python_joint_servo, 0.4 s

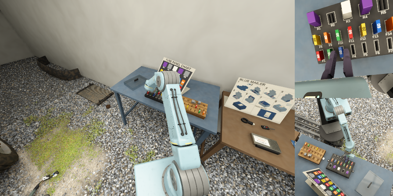R joints 3 54 8 81 -72 38 -98, 750 -58 81, 43 -38 -82, -67 -75 0, 19. Torso joints 540. Base. Head -12 43. Camera 21 168 713, 72 -15 -68, -20 -98 0
arm.servo_j([0.059, 0.946, 0.142, 1.409, -1.248, 0.667, -1.715])
arm.gripper.move(0.019)
torso.move(0.540)
base.move(0.000, 0.000, 0.000)
head.move(-0.201, 0.749)

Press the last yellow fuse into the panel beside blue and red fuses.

arm.servo_j([0.129, 0.827, 0.091, 1.617, -1.298, 0.522, -1.613])
head.move(-0.198, 0.749)
